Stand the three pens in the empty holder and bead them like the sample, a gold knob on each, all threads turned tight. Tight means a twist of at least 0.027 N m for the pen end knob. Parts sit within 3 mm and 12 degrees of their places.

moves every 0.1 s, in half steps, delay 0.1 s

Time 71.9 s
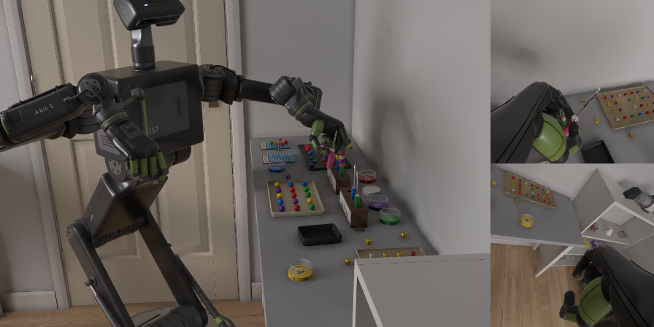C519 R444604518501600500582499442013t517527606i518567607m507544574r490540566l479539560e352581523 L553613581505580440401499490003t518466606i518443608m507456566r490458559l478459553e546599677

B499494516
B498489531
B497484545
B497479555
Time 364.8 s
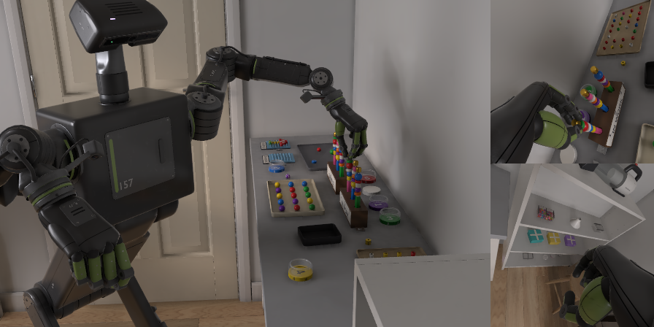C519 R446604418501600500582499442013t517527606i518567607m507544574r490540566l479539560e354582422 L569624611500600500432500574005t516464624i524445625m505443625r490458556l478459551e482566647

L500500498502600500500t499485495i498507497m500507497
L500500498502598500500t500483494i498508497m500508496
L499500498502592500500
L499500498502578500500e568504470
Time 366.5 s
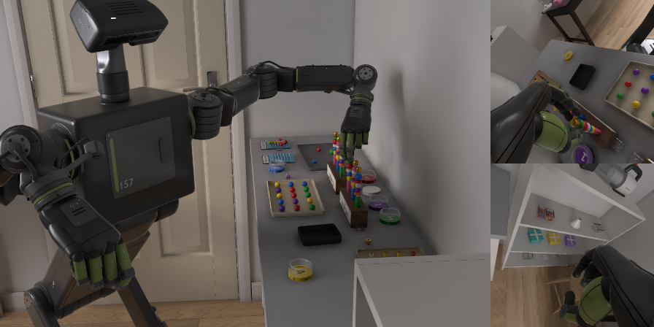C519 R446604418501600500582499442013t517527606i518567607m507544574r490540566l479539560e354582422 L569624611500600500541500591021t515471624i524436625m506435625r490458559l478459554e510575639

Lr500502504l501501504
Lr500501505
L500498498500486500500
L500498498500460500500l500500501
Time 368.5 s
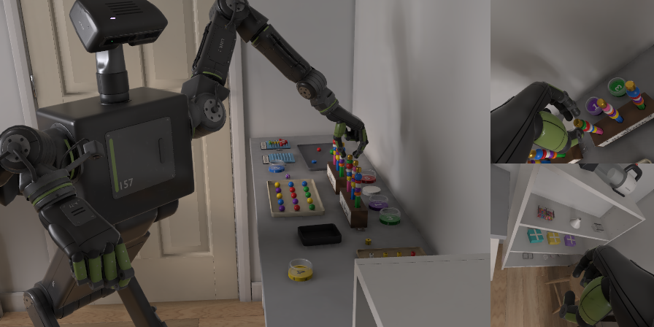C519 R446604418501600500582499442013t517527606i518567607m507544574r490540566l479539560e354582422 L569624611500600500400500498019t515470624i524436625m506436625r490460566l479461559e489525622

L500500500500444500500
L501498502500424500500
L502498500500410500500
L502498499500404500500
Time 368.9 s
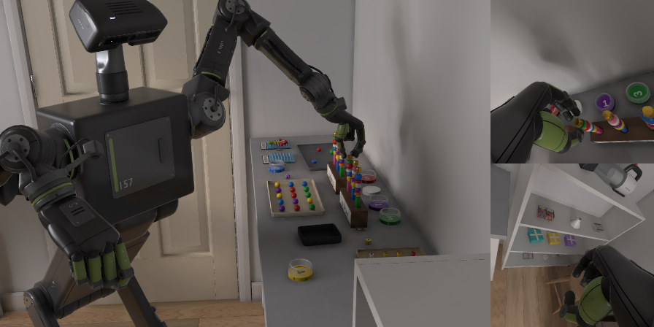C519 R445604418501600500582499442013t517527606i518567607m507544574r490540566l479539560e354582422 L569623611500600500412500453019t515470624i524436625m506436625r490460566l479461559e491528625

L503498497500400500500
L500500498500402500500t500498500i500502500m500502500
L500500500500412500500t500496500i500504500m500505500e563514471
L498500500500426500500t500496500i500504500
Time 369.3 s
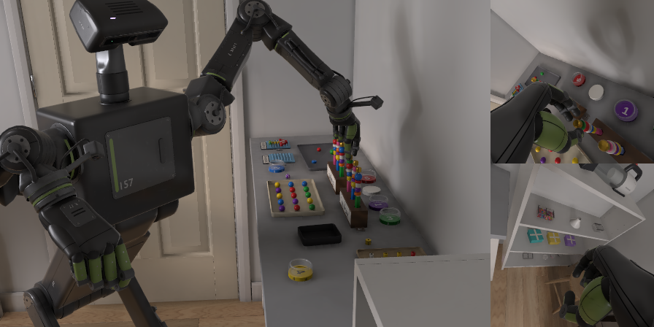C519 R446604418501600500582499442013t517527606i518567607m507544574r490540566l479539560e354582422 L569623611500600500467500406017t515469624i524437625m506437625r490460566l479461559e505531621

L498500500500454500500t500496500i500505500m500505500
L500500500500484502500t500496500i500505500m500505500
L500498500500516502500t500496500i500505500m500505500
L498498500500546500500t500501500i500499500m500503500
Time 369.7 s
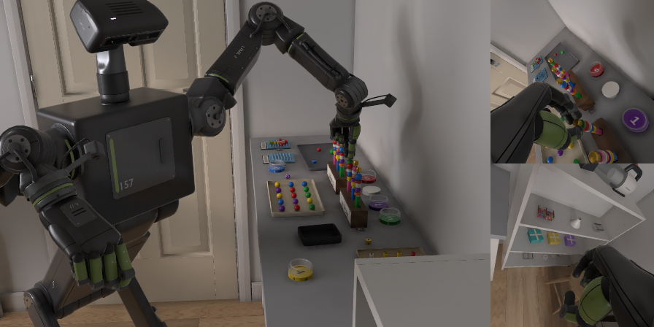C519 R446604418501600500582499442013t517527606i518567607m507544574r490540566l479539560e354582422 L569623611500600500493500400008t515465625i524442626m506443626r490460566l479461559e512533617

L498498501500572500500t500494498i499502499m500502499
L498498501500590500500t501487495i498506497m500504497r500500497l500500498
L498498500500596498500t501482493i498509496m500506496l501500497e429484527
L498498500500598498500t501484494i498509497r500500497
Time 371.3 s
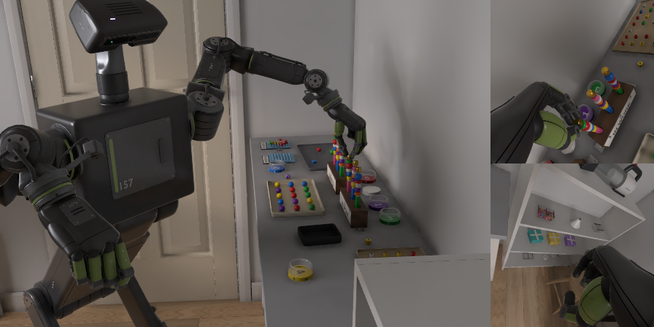C519 R446604418501600500582499442013t517527606i518567607m507544574r490540566l479539560e354582422 L569623612500600500417500555004t515463623i524443625m506445624r490459557l478459552e479556645

L500502498500598500500r499499499
L500502498500598500500
L500502498502598500500
L499502498504600501500
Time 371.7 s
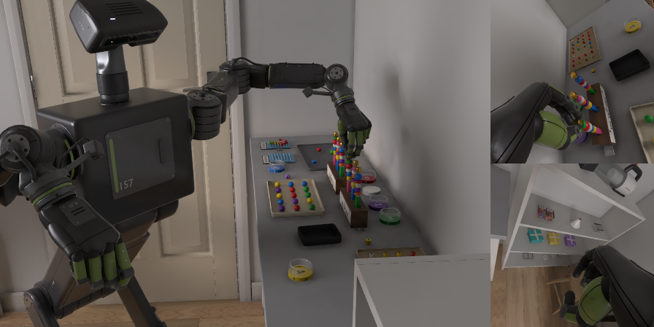C519 R446604418501600500582499442013t517527606i518567607m507544574r490540566l479539560e354582422 L569623611500600499475501597004t515463623i524443625m506445624r490458556l478458551e491573646

L499502498502592500500
L500502500502576500500
L498502500502550500500
L498502500504520501500
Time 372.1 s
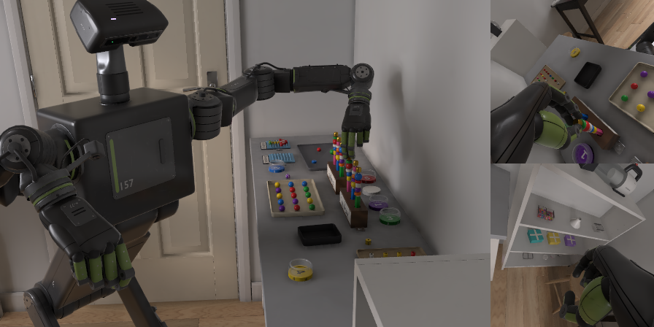C519 R446604418501600500582499442013t517527606i518567607m507544574r490540566l479539560e354582422 L569623611500600498537501593004t515463623i524443625m506445624r490458556l478458551e508577640

hold
hold
hold
Lt501487496m500505498r500499500
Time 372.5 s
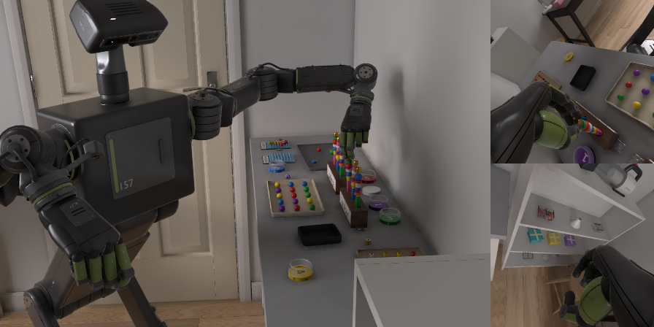C519 R446604418501600500582499442013t517527606i518567607m507544574r490540566l479539560e354582422 L569623611500600499541501591004t515463623i524443625m506445624r490458556l478458551e510577639

Lt500494498i499504498m500502499
Lt500501500i500499500m500499500r500501500
Lt500502500i500497500m500497500r500501500
Lt500504500i500496500m500495500
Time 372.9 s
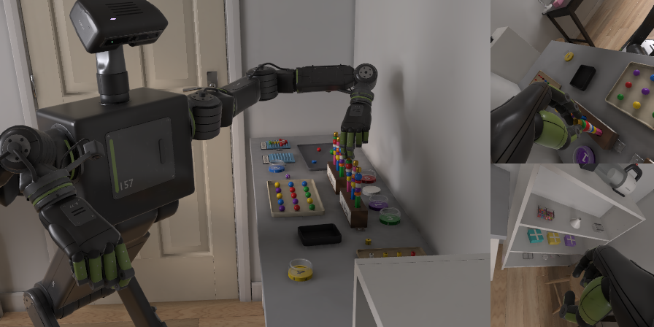C519 R446604418501600500582499442013t517527606i518567607m507544574r490540566l479539560e354582422 L569623611500600499541500591007t515464624i525442625m506444624r490458556l478458551e510577639

Lt500504500i500496500
Lm500497500
Li500498500m500497500r500500503l500501501
Lt500501500i499499500m500497501r500501504l501502505
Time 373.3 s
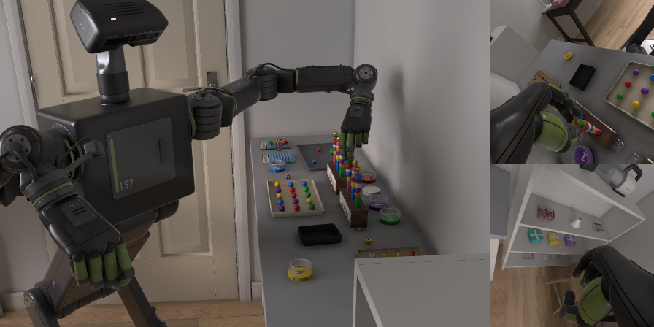C519 R446604418501600500582499442013t517527606i518567607m507544574r490540566l479539560e354582422 L569624611500600500541500591015t515468624i525437625m506440624r490458556l478458551e510577639

Lt500501501i499499500m500497501r500503505l500501504
Lt500502501r500501506
L498496500500480500500l500500502
L498496500500454500500r500499503
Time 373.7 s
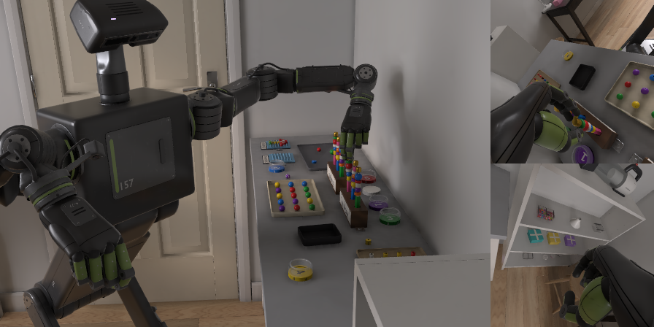C519 R446604418501600500582499442013t517527606i518567607m507544574r490540566l479539560e354582422 L569624611500600500539500592019t515470625i524436625m506436625r490460563l478460556e510577639

L498498500500430500500r500500502
L498498500500412500500l501500502
L498496500499402498500
L498496500499400498500
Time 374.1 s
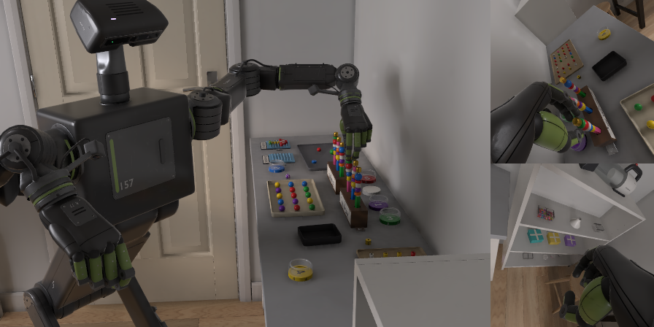C519 R446604418501600500582499442013t517527606i518567607m507544574r490540566l479539560e354582422 L569624612499600500483499599019t515470625i524436625m506436625r490460566l478460558e498575644

L498496500500402500500l500500501e421446509
L499496498500404500500l500501501
L501496496500412498500
L501496496500426498500
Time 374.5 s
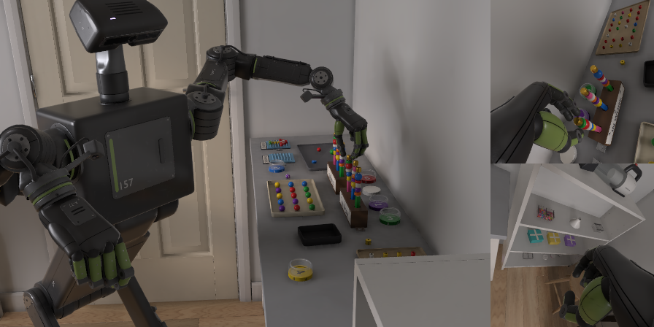C519 R446604418501600500582499442013t517527606i518567607m507544574r490540566l479539560e354582422 L569624612499600500421499561019t515470625i524436625m506436625r490460566l478461559e481563646

L501496496500434498500
L501498496499444498500
L503498497498454500500
L503498497498460500500
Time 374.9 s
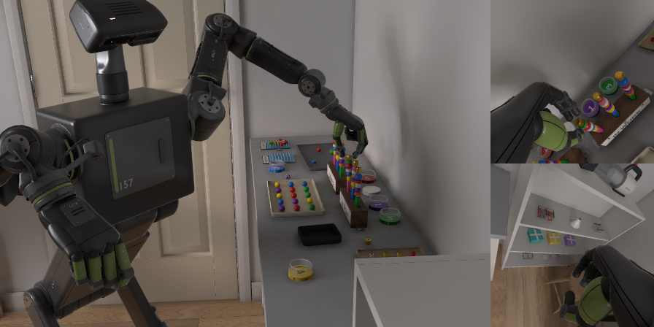C519 R446604418501600500582499442013t517527606i518567607m507544574r490540566l479539560e354582422 L569624612500600501402500519019t515470625i524436625m506436625r490460566l478461559e481540637

L499500496498462500500e534438441
L497500495498462501500e513484483
L500500500500454502500e498524522
L501500502500436500500
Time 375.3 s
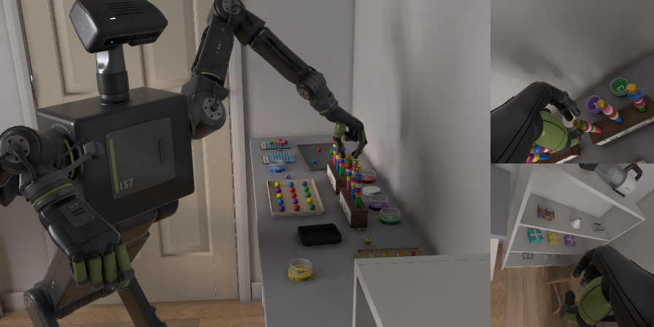C519 R446604417501600500582499442013t517527606i518567607m507544574r490540566l479539560e354582422 L568624611499600500401499489019t515470625i524436625m506436625r490460566l478461559e487528626

L501500502500420500500
L502498499500410500500
L501500496500404500500
L500500498500402500500
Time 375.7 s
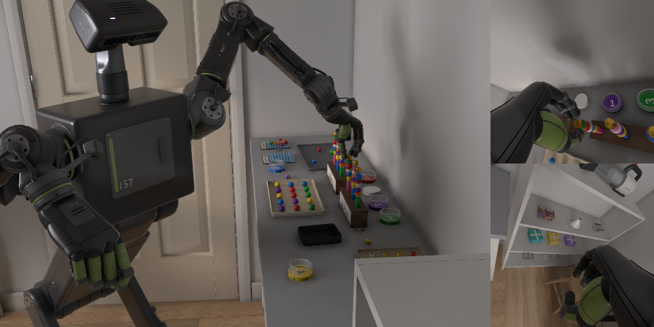C519 R446604418501600500582499442013t517527606i518567607m507544574r490540566l479539560e354582422 L569623611500600500426500433019t515470625i524436625m506436625r490460566l478461559e493533628

L500500500500404500500t500494500i500505500m500505500
L500500500500414500500
L498500500500434500500t500494500i500505500m500505500
L498500500500462502500t500494500i500505500m500505500
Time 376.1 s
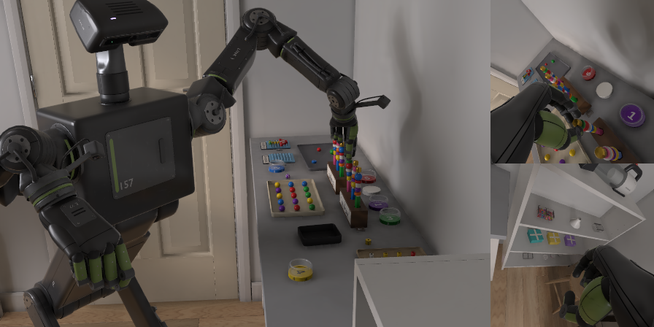C519 R446604418501600500582499442013t517527606i518567607m507544574r490540566l479539560e354582422 L569624611501600500484500401010t515465625i524440625m506441625r490460566l478461559e508537624

L500500500500492502500t500499500i500505500m500505500
L498500500500526500500t500496498i499502499m500501499
L498498501500556500500t501489496i499503498m500503498r500500498l501500499
L500498502500578500500t502481493i498505497m500505496r500500497l501500497
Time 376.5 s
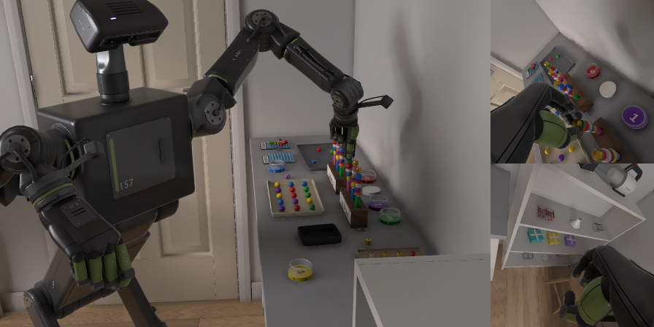C519 R446604418501600500582499442013t517527606i518567607m507544574r490540566l479539560e354582422 L569624611500600500480500402008t515465625i524443626m506443625r490460566l478461559e510538624

L500498500500592500500i498508497m500507496
L498498500500598500500r500500497l501500497e425480520
L498496500500596498500m499508497r500500497
L498496500500592498500l501499498
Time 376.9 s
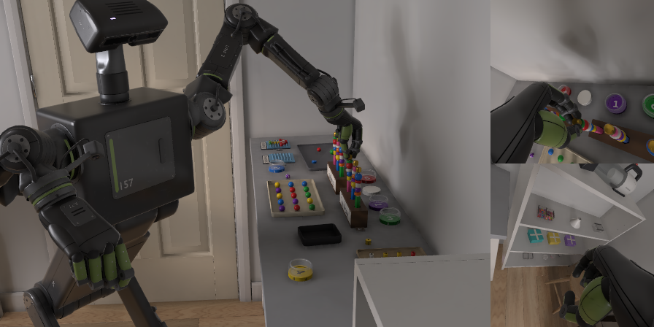C519 R446604418501600500582499442013t517527606i518567607m507544574r490540566l479539560e354582422 L569624612499600500422499438006t515462624i523442625m507443625r490460562l479461556e496534628

L500498500500584500500i499509497r500500497l500500498
L502498500500572500500
L502496500500556498500r500499497l500500498
L504496501500546498500e483516516
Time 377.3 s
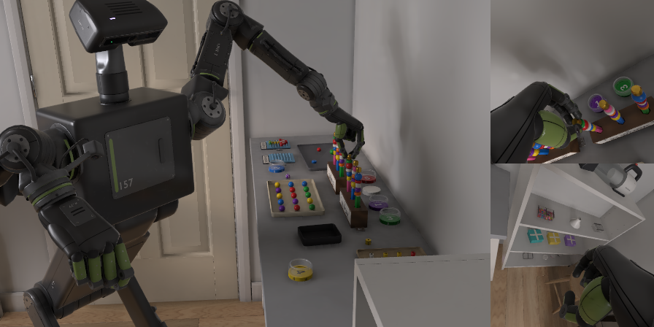C519 R446604418501600500582499442013t517527606i518567607m507544574r490540566l479539560e354582422 L568624612499600500400499492005t515462624i524442625m506443625r490460559l479461554e486532630

L504496501500542498500e468562552
L500498500500546500500r500499499l500499499
L498500501502554500500
L500502500502560500500
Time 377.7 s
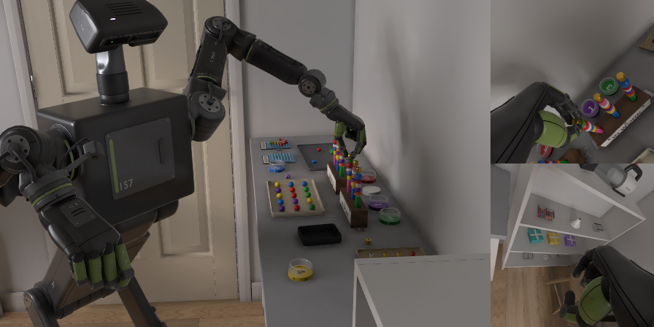C519 R446604418501600500582499442013t517527606i518567607m507544574r490540566l479539560e354582422 L569624612500600500404500527005t515462624i524443625m506443625r490459557l479460552e480542638

L500502498502566500500r499499499l500499499
L501500496502580500500
L501500496500592500500
L502500499500598500500
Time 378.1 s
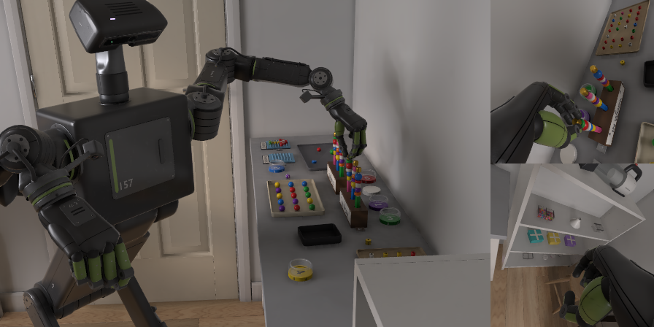C519 R446604418501600500582499442013t517527606i518567607m507544574r490540566l479539560e354582422 L569624612500600500433500574005t515462624i524443625m506443625r490458556l478459551e481565647

L502500499502600500500
L500500498502600500500
L499500498502596500500t499485494i497510496m500505497r500499499
L499500498502584500500
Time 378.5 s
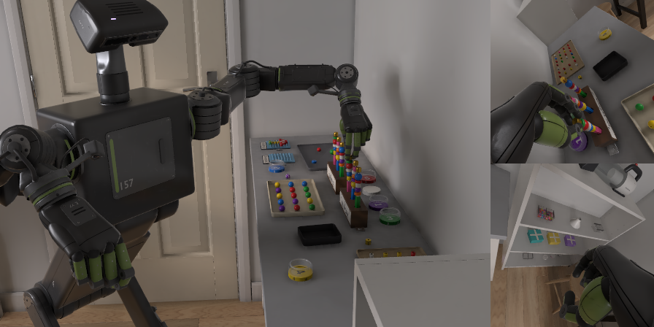C519 R446604418501600500582499442013t517527606i518567607m507544574r490540566l479539560e354582422 L569624612500600499501501600004t518462624i525442625m505445624r490458556l478459551e497576644

L498498500502568500500t497485495
L496498499502538500500
L496498499t495486495i498512496m501503499
hold
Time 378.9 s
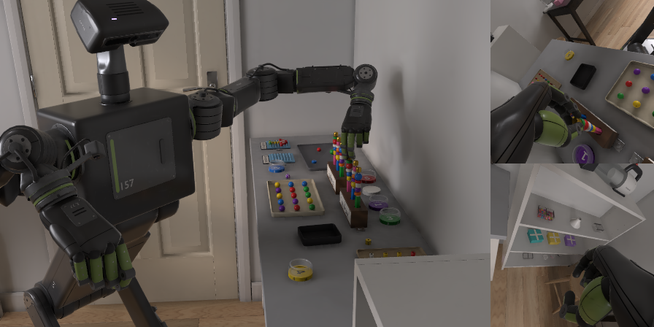C519 R446604418501600500582499442013t517527606i518567607m507544574r490540566l479539560e354582422 L570624611500600499541500591003t519461624i524441626m505446624r490457556l478459551e509577639

hold
Lt495490496i498509497m500502499
Lt498496499i499503499m500501500
Lt500501500i500499500m500499500
Lt500503500i500497500m500496500
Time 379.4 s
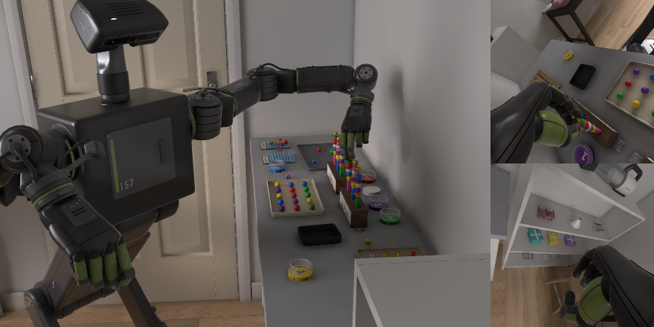C519 R446604418501600500582499442013t517527606i518567607m507544574r490540566l479539560e354582422 L570624612500600500541500591005t519462624i524440626m505446624r490457556l478459551e510577639

Lt499505500i500495500m500494500
Lt497507500i500495500m500492501r500501504l500500503
Lt497506500i500498500m501493501r500501503l500501503
Lt497503500i500501500m501496501r500502507l501502506
